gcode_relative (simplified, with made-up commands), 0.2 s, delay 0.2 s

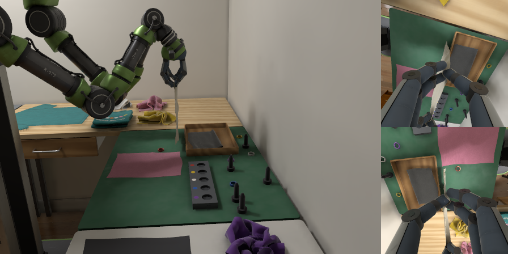R 583 48 268, 0 0 -100, -100 0 0, 0, tips 0 -1 144, 12 12 144, -12 6 147. L 583 194 269, 0 -1 -100, 99 16 0, 0, tips 0 5 146, 12 -5 148, -12 -4 147. Base. Camera 589 -1149 509, 4 94 -33, 100 -5 -2

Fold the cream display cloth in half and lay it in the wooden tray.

T1 G91 G1 X8.9 Y0.1 Z-8.0 A0.0 B0.0 C0.0 S0.2
T2 G91 G1 X9.9 Y0.1 Z-7.1
